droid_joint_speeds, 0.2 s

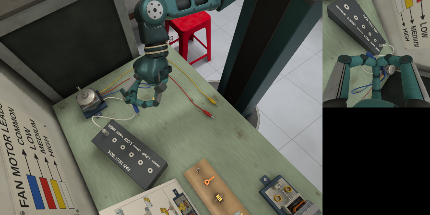R joints 3 -5 102 37 -84 33, 479 69 156, 71 11 -69, 49 -79 37, 3, tips 0 -10 134, 8 5 136, -8 5 136. Torso joints 835. Base. Camera 490 364 623, -14 -45 -88, -88 47 -10

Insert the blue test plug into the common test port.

[-0.41, 0.21, -0.29, -0.64, 0.16, -0.67, 1.00, 0.000, 0.000, 0.000, 0.000, 0.000, 0.000, 0.000, 0.000, 0.000, 0.000, 0.000, 0.000, 0.00]
